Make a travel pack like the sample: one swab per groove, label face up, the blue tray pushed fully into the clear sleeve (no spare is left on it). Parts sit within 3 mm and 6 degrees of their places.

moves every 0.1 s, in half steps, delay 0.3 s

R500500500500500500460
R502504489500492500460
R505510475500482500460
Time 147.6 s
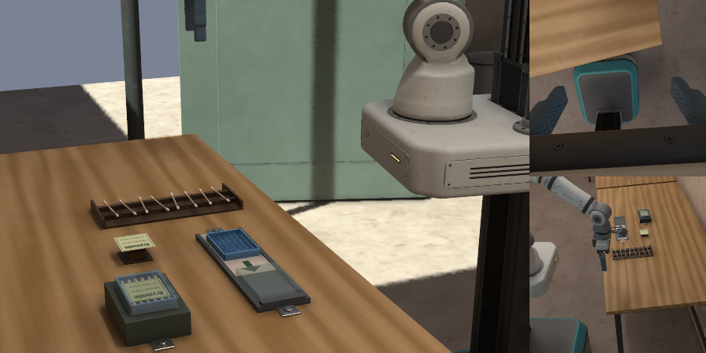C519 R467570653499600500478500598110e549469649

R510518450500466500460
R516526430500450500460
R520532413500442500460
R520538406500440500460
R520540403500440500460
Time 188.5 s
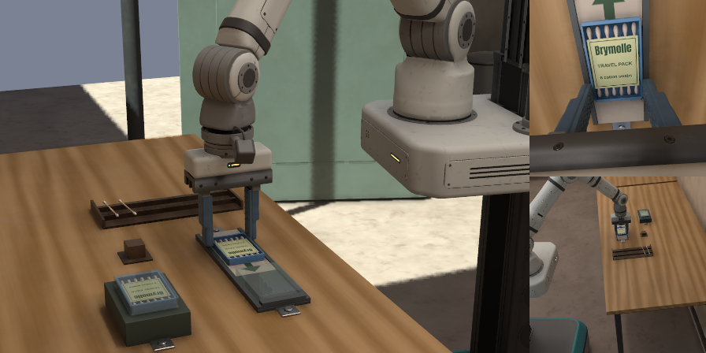C519 R487621530500600500407500463052e529501587

R516500459
R518500455
R519500456
R515500464
R510500475
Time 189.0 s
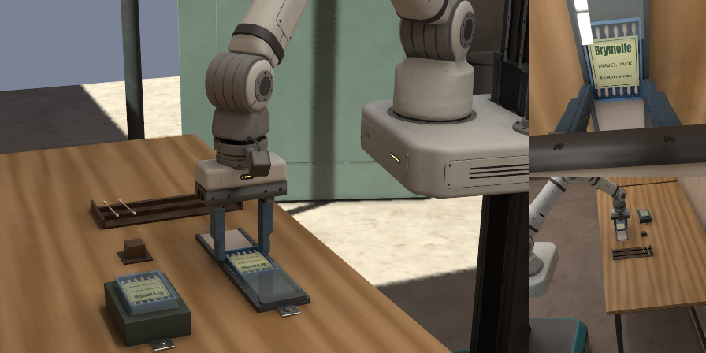C519 R492621519500600500407500463052e532505581

R504500488
hold
hold
hold
R500500500500500500505
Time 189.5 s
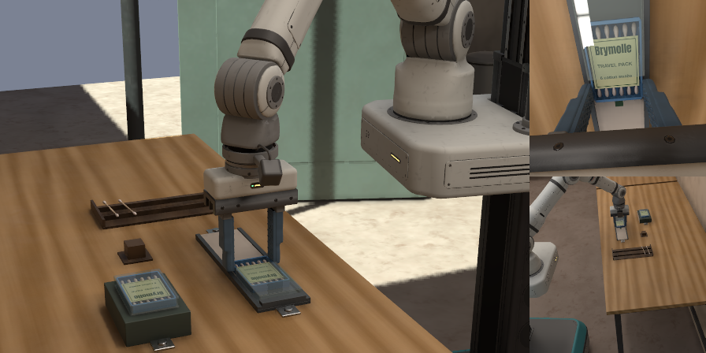C519 R495621512500600500407500463052e533509577

hold
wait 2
R496498512
R489498534
R486498540
R490500528
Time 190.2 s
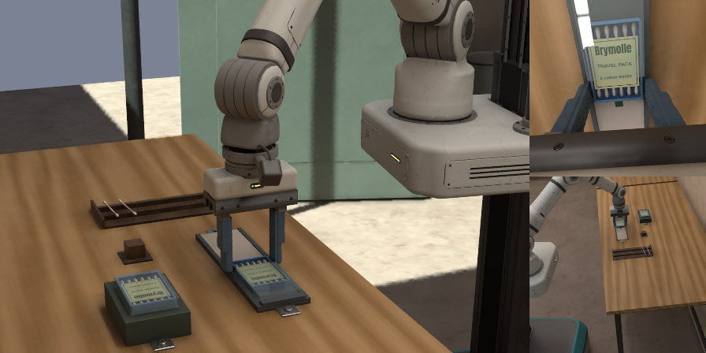C519 R495621512500600500407500463057e533509577

R495500510
R498500504
hold
R500500500500500500481
hold
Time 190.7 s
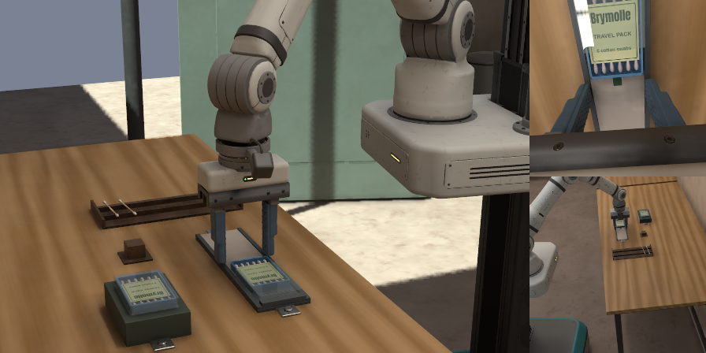C519 R492621519500600500407500463057e532506580

hold
hold
hold
hold
hold
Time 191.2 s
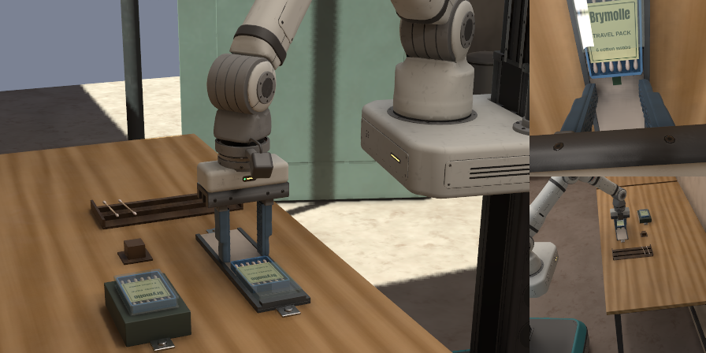C519 R492621519500600500407500463043e532506580

R503500493
R507500486
R511500476
R511500473
R510500472
R511500476
R507498481
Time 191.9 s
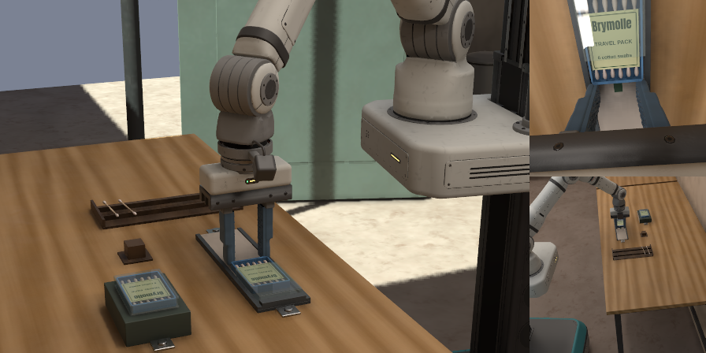C519 R493621516500600500407500463038e533507579

R504498488
R503500493
R502500496
hold
hold
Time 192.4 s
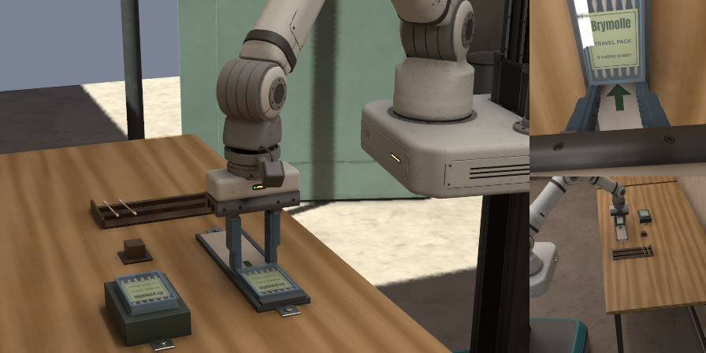C519 R495621511500600500407500463038e534510576

R499496506
R496488512500500500532
R494468513
R495448510
R496426512
R494414513
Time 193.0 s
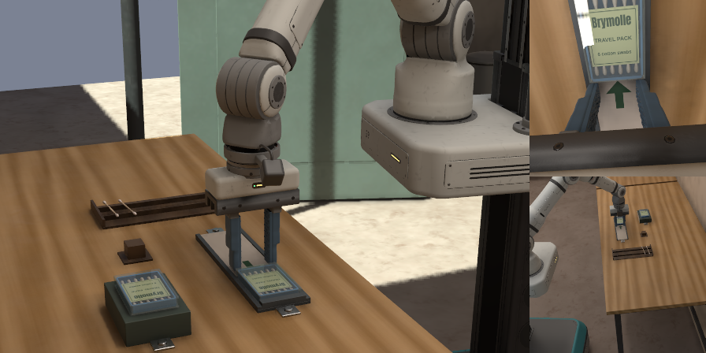C519 R495620512500600500407500462038e534509577

R496428512
R497454507
R499480503
hold
hold
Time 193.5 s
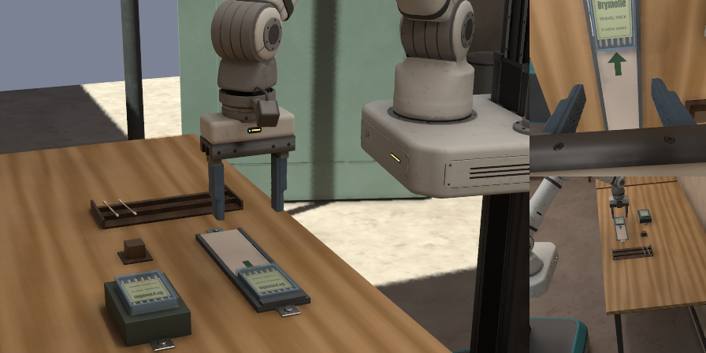C519 R494604515500600500407500463070e536500584

hold
R500500500
hold
hold
hold
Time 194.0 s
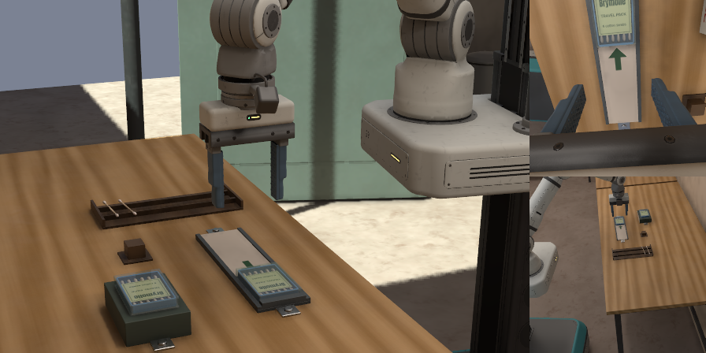C519 R494600515500600500407500463070e537498585

hold
hold
hold
hold
hold
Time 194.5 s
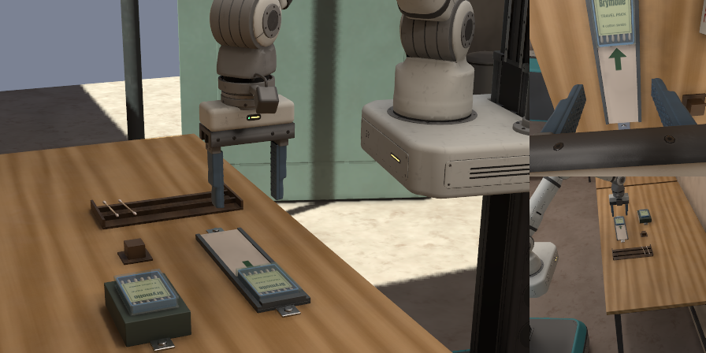C519 R494600515500600500407500463070e537499585

done
